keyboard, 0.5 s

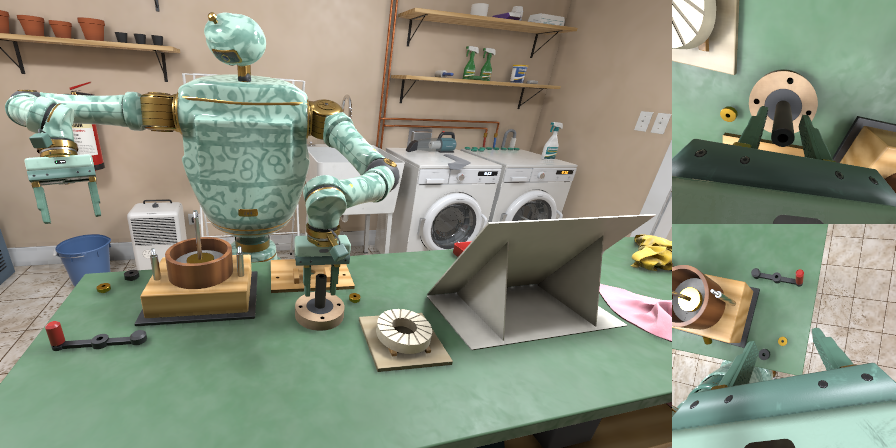R -540 297 681, 29 87 -40, -81 0 -58, 76. L -9 426 641, 0 100 0, -99 0 -17, 45. Base. Camera 493, 2 39 92, 100 -6 0

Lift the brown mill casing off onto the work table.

L> a13 r66 w11 k1 e1 x11
